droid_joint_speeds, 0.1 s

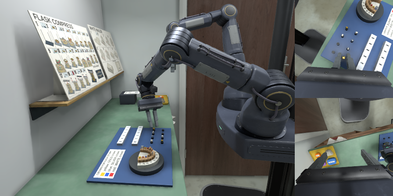R joints -9 10 5 96 -21 79 19, 411 -205 259, 0 0 -100, 0 100 0, 110. L joints -4 62 28 78 -55 92 -7, 476 113 41, -25 43 -87, 87 49 0, 16. Torso joints 474. Camera 325 804 368, 24 -93 -27, -97 -23 -5

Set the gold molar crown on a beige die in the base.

[0.00, 0.00, 0.00, 0.00, 0.00, 0.00, 0.00, 0.00, 0.01, 0.03, -0.02, 0.00, 0.01, -0.03, 0.04, 0.85, 0.000]
